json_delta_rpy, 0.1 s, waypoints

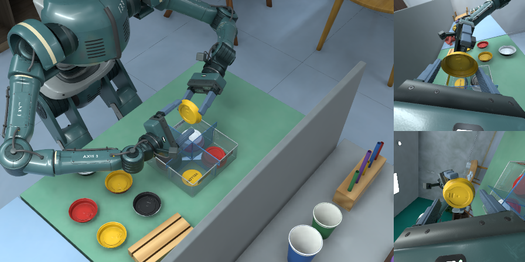R 458 -34 988, 0 100 0, 49 0 -87, 91. L 456 5 992, 19 -93 -32, -86 0 -50, 83. Base. Camera 1116 -802 2072, -41 52 -75, 76 65 3

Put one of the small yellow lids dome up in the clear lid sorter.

{"right": {"position": {"x": 0.0, "y": 22.5, "z": 0.6}, "rotation": {"roll": -0.6, "pitch": -0.1, "yaw": 0.0}}, "left": {"position": {"x": 0.0, "y": 0.1, "z": -0.1}, "rotation": {"roll": 0.5, "pitch": -0.3, "yaw": -0.4}, "grip": 0.73}, "base": {"forward": 0.4, "left": -0.3, "turn_left": 0.0}}
